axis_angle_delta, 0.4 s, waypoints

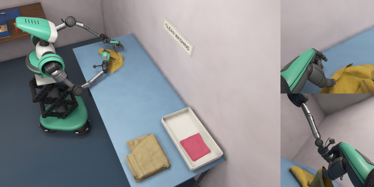R 568 21 910, 36 84 -40, 20 35 91, 26, tips 15 18 124, 15 75 125, 6 43 74, -10 40 66, -22 39 60. L 738 53 866, 27 -43 -86, -91 17 -37, 43, tips 14 -7 125, 15 -86 126, 6 -43 74, -10 -40 66, -22 -39 59. Base. Camera 129 -1630 2320, 29 56 -77, 90 -43 2

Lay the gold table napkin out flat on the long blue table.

right position: -0.1 0.0 -0.5; gripper: 1.0; thumb: 0.1 1.4 -0.2; index: 0.1 -1.3 -0.2; middle: 0.0 0.0 -0.3; ring: 0.0 0.0 -0.3; little: 0.1 0.0 -0.2
left position: 0.0 0.0 0.0; gripper: 4.3; thumb: 0.0 0.0 0.0; index: 0.0 0.0 0.0; middle: 0.0 0.0 0.0; ring: 0.0 0.0 0.0; little: 0.0 0.0 0.0
base: 0.0 0.0 0.0
